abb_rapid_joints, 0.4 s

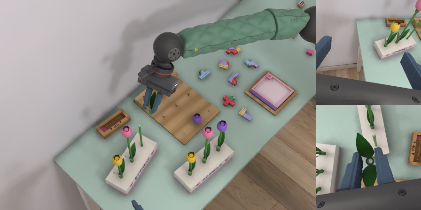R joints 102 8 -83 83 -60 73 -39, 707 298 1053, -21 49 -84, 91 42 2, 20. L joints 3 58 58 138 -101 99 13, 460 578 1105, 86 -6 -50, -11 -99 -7, 110. Torso joints 474. Base. Camera 23 700 2390, 43 -27 -86, -57 -82 -3
T_ROB_R: MoveAbsJ [102.1,7.9,-82.9,83.2,-59.8,73.5,-39.4], vmax, fine, tool0;
T_ROB_R: g_MoveTo 20.3;
T_ROB_L: MoveAbsJ [2.9,57.7,57.8,138.3,-100.7,98.9,13.4], vmax, fine, tool0;
T_ROB_L: g_MoveTo 110.0;
Set_torso [474.0];
Set_base [0.0,0.0,0.0];

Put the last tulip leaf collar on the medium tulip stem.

T_ROB_R: MoveAbsJ [102.0,3.9,-83.1,80.3,-60.4,72.8,-38.6], vmax, fine, tool0;
T_ROB_R: g_MoveTo 17.3;
